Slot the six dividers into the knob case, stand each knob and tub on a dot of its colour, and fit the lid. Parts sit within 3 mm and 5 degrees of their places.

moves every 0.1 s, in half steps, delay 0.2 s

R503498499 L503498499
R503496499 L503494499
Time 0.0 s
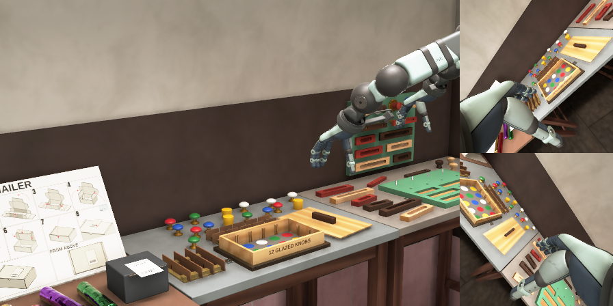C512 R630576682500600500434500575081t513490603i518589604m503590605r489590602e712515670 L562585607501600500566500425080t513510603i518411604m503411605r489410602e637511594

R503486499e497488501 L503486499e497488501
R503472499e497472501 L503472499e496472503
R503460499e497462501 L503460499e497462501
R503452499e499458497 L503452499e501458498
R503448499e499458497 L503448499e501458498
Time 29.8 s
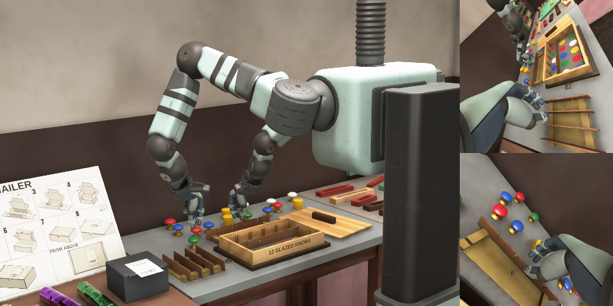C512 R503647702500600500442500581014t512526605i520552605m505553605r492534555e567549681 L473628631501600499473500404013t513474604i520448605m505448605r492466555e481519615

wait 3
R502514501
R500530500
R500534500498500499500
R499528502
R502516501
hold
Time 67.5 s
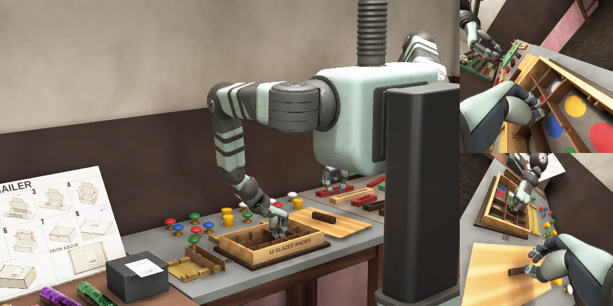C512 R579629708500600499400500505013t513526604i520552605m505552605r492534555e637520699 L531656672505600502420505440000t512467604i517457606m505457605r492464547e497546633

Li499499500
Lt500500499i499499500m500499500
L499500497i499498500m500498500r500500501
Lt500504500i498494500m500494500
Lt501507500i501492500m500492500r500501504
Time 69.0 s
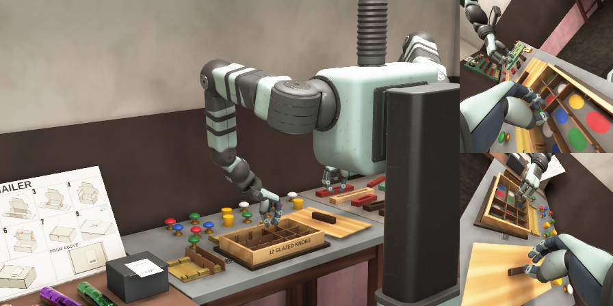C512 R579629708500600499400500505013t513526604i520552605m505552605r492534555e637520699 L520641665504600501420504440012t513473604i519448606m505448605r492466555e491530627

L411498441498500504500
L413500440498500504500
L413500440498500504500
L413500441498500504500
L412506443498500504500
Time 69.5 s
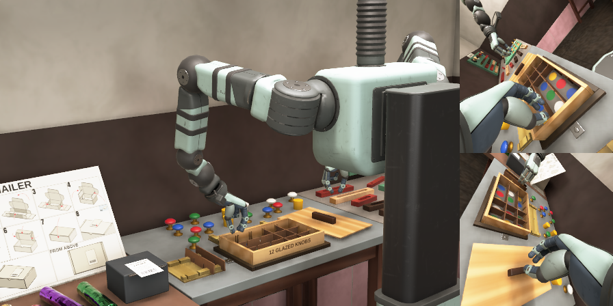C512 R579629708500600499400500505013t513526604i520552605m505552605r492534555e637520699 L493640647501600500420501440012t513473604i519448606m505448605r492466555e479528616

L415514445
L433524455499500502500
L460534472
L483528485
L495512496
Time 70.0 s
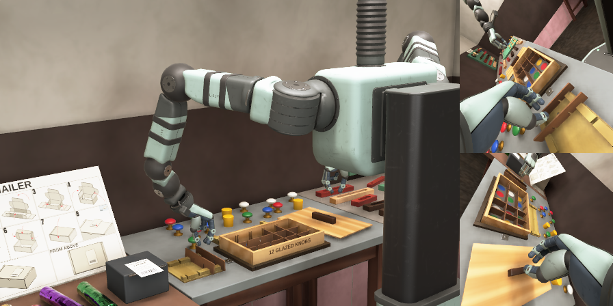C512 R579629708500600499400500505013t513526604i520552605m505552605r492534555e637520699 L476646636499600499420499440012t513473604i519448606m505448605r492466555e471534607

hold
hold
hold
hold
L501500498
hold
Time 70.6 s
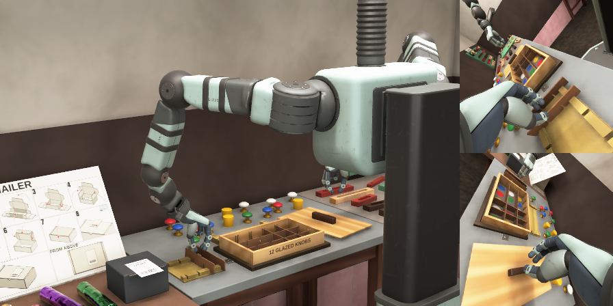C512 R579629708500600499400500505013t513526604i520552605m505552605r492534555e637520699 L475647636499600499420499440012t513473604i519448606m505448605r492466555e471536607

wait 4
L503498499
hold
hold
hold
L502514496500502500500
L502530496
